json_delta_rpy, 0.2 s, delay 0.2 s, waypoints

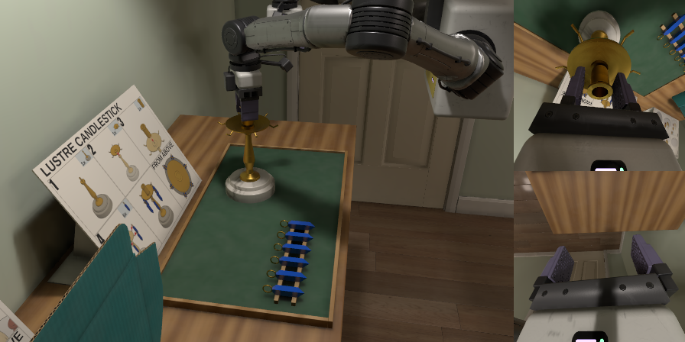R 494 -3 287, 2 3 -100, 99 15 3, 94. L 528 331 228, 0 1 -100, -42 91 1, 44. Base. Camera 286 1350 676, 18 -84 -50, -98 -20 -3

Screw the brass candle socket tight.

{"left": {"position": {"x": -0.1, "y": 0.1, "z": 0.0}, "rotation": {"roll": 0.0, "pitch": 0.1, "yaw": 49.4}}, "base": {"forward": -0.2, "left": 0.0, "turn_left": 0.0}}
